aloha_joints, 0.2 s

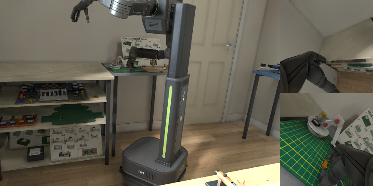R joints -7 6 -18 101 -33 -77 62, 412 -210 806, -4 -9 -100, 75 -66 3, 21, tips 13 16 91, 14 63 92, 5 37 62, -8 34 56, -18 33 50. L joints -61 74 80 131 80 -76 26, 380 403 1196, 0 0 -100, -100 0 0, 81, tips 13 10 103, 18 -89 104, 3 -90 105, -11 -90 102, -24 -88 86. Torso joints 846. Base. Camera -635 1472 1205, 46 -84 -29, -86 -50 6
[-1.063, 1.298, 1.404, 2.287, 1.401, -1.321, 0.461, 1.00, 0.013, 0.010, 0.103, 0.018, -0.089, 0.104, 0.003, -0.090, 0.105, -0.011, -0.090, 0.102, -0.024, -0.088, 0.086, -0.125, 0.113, -0.322, 1.758, -0.574, -1.346, 1.089, 0.26, 0.013, 0.016, 0.091, 0.014, 0.063, 0.092, 0.005, 0.037, 0.062, -0.008, 0.034, 0.056, -0.018, 0.033, 0.050, 0.846, 0.000, 0.000, 0.000]

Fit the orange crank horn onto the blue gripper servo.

[-1.063, 1.299, 1.404, 2.286, 1.400, -1.321, 0.462, 1.00, 0.013, 0.010, 0.103, 0.018, -0.089, 0.104, 0.003, -0.090, 0.105, -0.011, -0.090, 0.102, -0.024, -0.088, 0.086, -0.126, 0.114, -0.322, 1.756, -0.573, -1.340, 1.091, 0.26, 0.013, 0.018, 0.091, 0.014, 0.061, 0.092, 0.005, 0.037, 0.062, -0.008, 0.034, 0.056, -0.018, 0.033, 0.050, 0.846, 0.000, 0.000, 0.000]
